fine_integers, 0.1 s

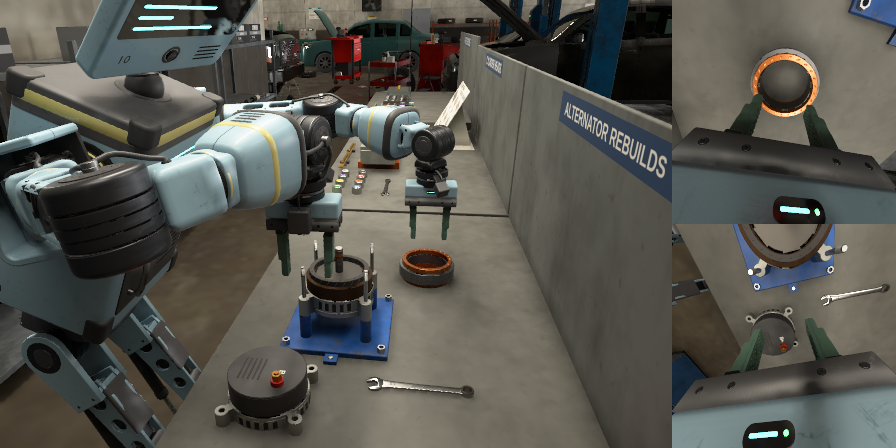R 430 -200 1036, 0 0 -100, 100 -2 0, 58. L 644 153 950, 1 0 -100, -100 4 -1, 58. Base. Camera 569 -885 1397, -12 92 -38, 99 12 -2
42981,-20050,103594,22438,21967,36,5795,64364,15269,95045,-21691,22645,-23,5795,0,0,0

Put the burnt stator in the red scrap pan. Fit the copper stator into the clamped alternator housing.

44637,-14172,104094,19809,24368,38,5795,64408,15277,95010,-21693,22647,-32,5795,1,2,0
